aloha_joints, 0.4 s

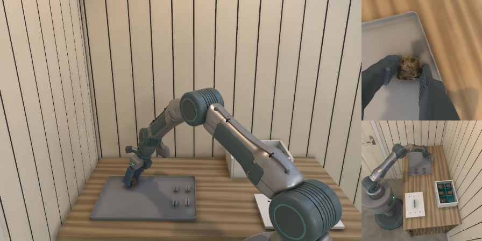R joints -59 60 69 15 27 152, 417 693 28, 11 41 -91, 97 -26 0, 44. Torso joints 216. Base. Camera -646 42 755, 87 35 -35, 37 -93 -2
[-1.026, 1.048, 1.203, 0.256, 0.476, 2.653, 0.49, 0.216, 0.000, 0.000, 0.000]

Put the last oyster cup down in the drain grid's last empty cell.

[-1.013, 0.982, 1.232, 0.275, 0.524, 2.598, 0.38, 0.216, 0.000, 0.000, 0.000]
